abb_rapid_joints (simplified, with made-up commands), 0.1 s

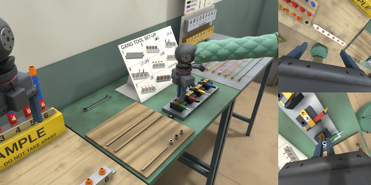R joints 50 97 -57 113 -89 82 148, 548 -671 948, 0 0 -100, -76 65 0, 12. L joints 107 28 -88 98 -74 98 -109, 743 6 1207, 0 0 -100, 0 -100 0, 110. Torso joints 643. Camera 350 268 1559, 33 -78 -53, -92 -40 0
T_ROB_R: MoveAbsJ [50.1,96.9,-57.0,113.4,-89.1,81.7,148.3], v10, fine, tool0;
T_ROB_R: g_MoveTo 12.3;
T_ROB_L: MoveAbsJ [107.3,28.2,-87.8,98.0,-73.6,97.8,-108.7], v10, fine, tool0;
T_ROB_L: g_MoveTo 110.0;
Set_torso [642.8];

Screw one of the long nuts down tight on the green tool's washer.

T_ROB_R: MoveAbsJ [50.0,96.8,-57.2,113.4,-89.1,81.5,148.6], v20, fine, tool0;
T_ROB_R: g_MoveTo 10.0;
